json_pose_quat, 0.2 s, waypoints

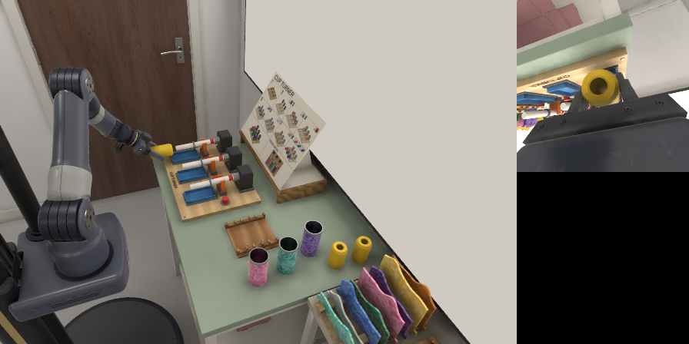R 361 444 65, 71 -1 -70, 1 100 0, 49. Base. Camera 260 -776 977, 31 70 -65, 93 -37 5
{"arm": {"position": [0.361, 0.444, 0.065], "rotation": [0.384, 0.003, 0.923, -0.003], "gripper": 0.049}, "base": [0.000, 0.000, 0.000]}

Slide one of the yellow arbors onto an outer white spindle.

{"arm": {"position": [0.365, 0.445, 0.066], "gripper": 0.040}}
